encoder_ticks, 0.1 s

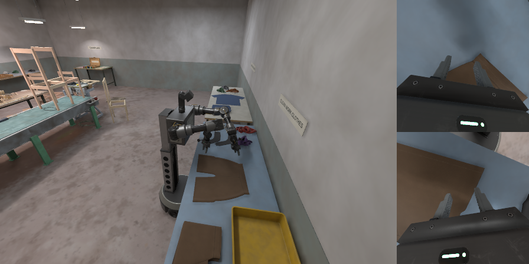R joints 103 -15 -118 119 -55 2 3, 290 21 101, -9 -4 -100, -60 80 3, 53. L joints 99 -3 -127 75 -58 0 27, 635 64 107, 31 9 -95, 59 -80 11, 53. Torso joints 763. Base. Camera 555 -1406 1180, -20 84 -50, 97 24 2
3219,1872,708,3402,1423,2072,2087,53,3179,2013,604,2897,1389,2046,2358,53,763,0,0,2048

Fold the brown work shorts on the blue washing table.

3161,1867,722,3373,1379,2056,2181,50,3130,1985,631,2833,1378,2003,2225,50,762,0,0,2048
